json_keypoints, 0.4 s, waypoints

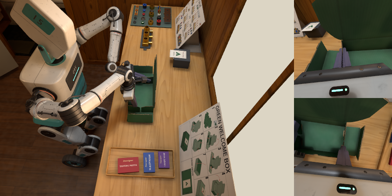R 482 -78 81, 17 1 -99, 8 -100 0, 0. L 536 149 43, 86 16 -49, 18 -98 0, 2. Base. Camera 595 -702 1029, -4 58 -81, 99 11 2
{"right": {"points": [461.4, -80.1, 199.5, 481.2, -68.5, 81.3, 482.7, -88.5, 81.3]}, "left": {"points": [432.8, 129.6, 101.2, 537.8, 137.8, 42.7, 533.7, 159.7, 42.7]}, "base": [0.0, 0.0, 0.000]}

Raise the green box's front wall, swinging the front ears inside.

{"right": {"points": [461.7, -84.8, 210.2, 482.2, -63.7, 92.6, 484.8, -98.6, 92.0]}, "left": {"points": [431.9, 129.1, 96.2, 536.8, 138.2, 37.7, 533.1, 158.2, 37.7]}}
